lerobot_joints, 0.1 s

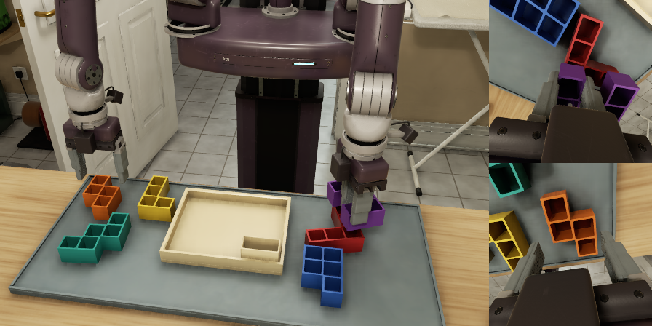R joints 22 37 23 109 0 11 -22, 373 -314 84, 0 0 -100, 0 -100 0, 78. L joints -2 34 28 95 -2 23 -65, 443 180 109, 0 1 -100, -93 -37 0, 32. Torso joints 830. Base. Camera 1099 91 650, -81 -13 -57, -15 99 -1
{"right_j1.pos": 21.9, "right_j2.pos": 37.1, "right_j3.pos": 23.3, "right_j4.pos": 108.9, "right_j5.pos": 0.0, "right_j6.pos": 10.7, "right_j7.pos": -21.9, "right_grip.pos": 83, "left_j1.pos": -1.7, "left_j2.pos": 33.9, "left_j3.pos": 27.9, "left_j4.pos": 95.4, "left_j5.pos": -2.0, "left_j6.pos": 22.8, "left_j7.pos": -64.7, "left_grip.pos": 34, "t1.pos": 830.0, "forward.pos": 0.0, "left.pos": 0.0, "turn_left.pos": 0.0}

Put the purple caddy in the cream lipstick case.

{"right_j1.pos": 21.9, "right_j2.pos": 37.1, "right_j3.pos": 23.3, "right_j4.pos": 108.9, "right_j5.pos": 0.1, "right_j6.pos": 10.7, "right_j7.pos": -22.0, "right_grip.pos": 83, "left_j1.pos": -9.1, "left_j2.pos": 33.2, "left_j3.pos": 28.5, "left_j4.pos": 96.2, "left_j5.pos": -0.6, "left_j6.pos": 22.2, "left_j7.pos": -43.4, "left_grip.pos": 0, "t1.pos": 830.0, "forward.pos": 0.0, "left.pos": 0.0, "turn_left.pos": 0.0}
